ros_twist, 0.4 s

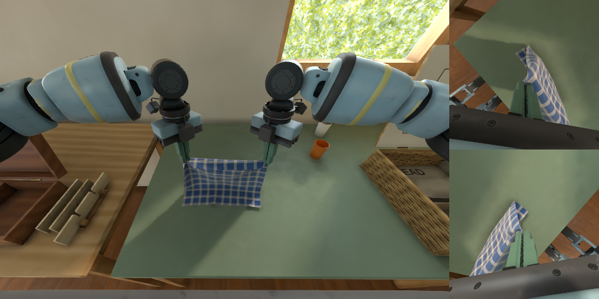R 475 -123 212, -17 0 -99, -69 -71 12, 2. L 479 115 212, -16 0 -99, 70 -70 -11, 2. Base. Head 0 45. Camera 189 0 531, 71 0 -70, 0 -100 0

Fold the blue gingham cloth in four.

right_twist: {linear: {x: 0.064, y: 0.000, z: -0.054}, angular: {x: 0.00, y: -0.06, z: -0.02}}
right_gripper: {position: 0.001}
left_twist: {linear: {x: 0.062, y: 0.001, z: -0.057}, angular: {x: 0.02, y: -0.06, z: 0.00}}
left_gripper: {position: 0.004}
cmd_vel: {linear: {x: 0.000, y: 0.000}, angular: {z: 0.000}}
head: {pan: 0.00, tilt: 0.00}
